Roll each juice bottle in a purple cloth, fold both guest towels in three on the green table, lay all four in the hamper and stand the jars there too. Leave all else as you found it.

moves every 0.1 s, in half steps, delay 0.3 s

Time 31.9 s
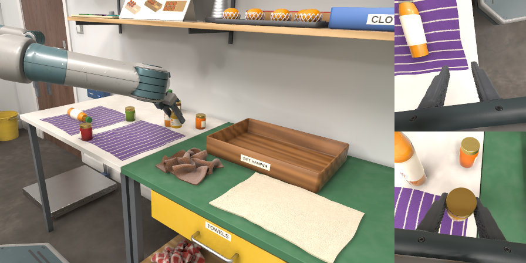C521 R484611577538579548578500438051e468544461 L312597613501600500436500423045e227520622

R609508525
R609508525
R606510525
R580516525
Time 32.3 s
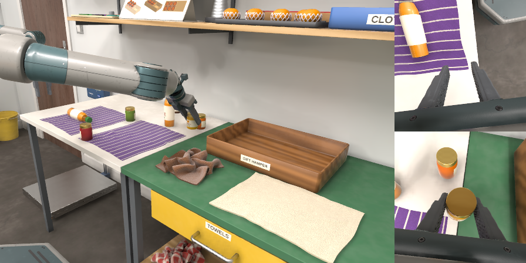C521 R502613580537580548578500438051e468544464 L312597614501600500436500423045e227520622

R553526524e483514560
R530534523
R519536521
R510528515
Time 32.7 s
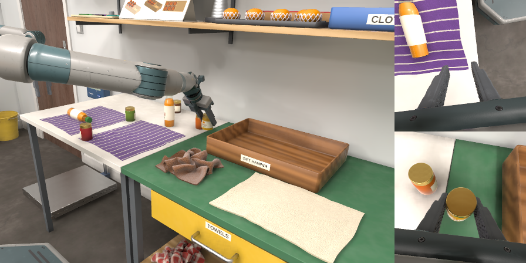C521 R520616585537579548578501438051e466545475 L312597614501600500436500423045e227520622

R504520507
R499514503
R500508500
R499504498
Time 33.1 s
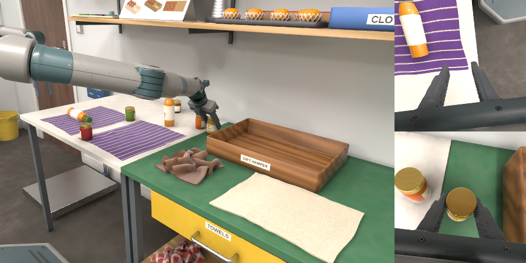C521 R524622588538579548578500438051e463548480 L312597614501600500436500423045e227520622

hold
hold
hold
hold
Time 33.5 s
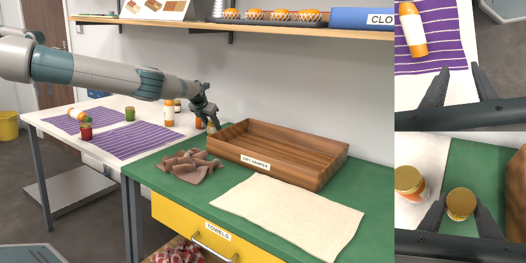C521 R524624589538579548578500438051e463549481 L312597613501600500436500423045e227520622

R498500497
hold
hold
R499502498500500500510
R499502498500500500508
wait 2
R498498497500500500506
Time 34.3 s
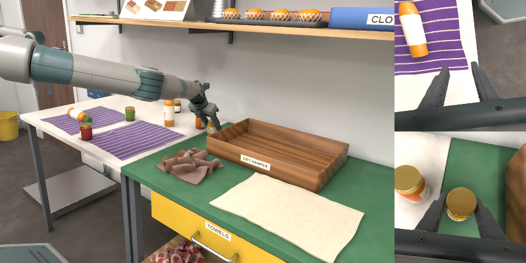C521 R524624588538579548578500438061e463549481 L312597614501600500436500423045e227520622

hold
hold
hold
R499496498500500500507
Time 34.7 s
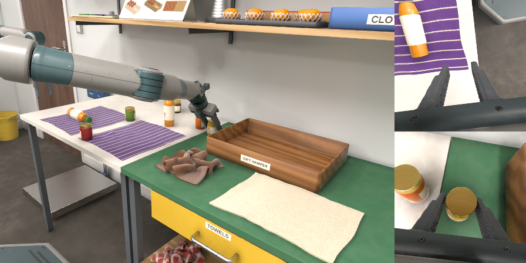C521 R524624589538579548578500438065e463549481 L312597614501600500436500423045e227520622

hold
hold
hold
R492482491
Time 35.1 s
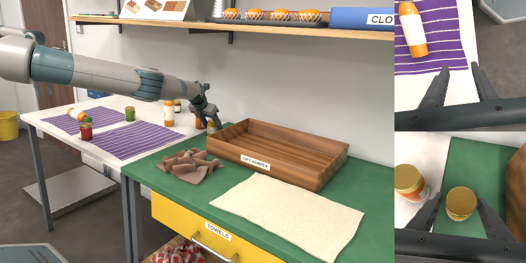C521 R524624588538579548578500438072e463549481 L312597614501600500436500423045e227520622

R483454478
R474426465
R467408459
R450416459
R425438461
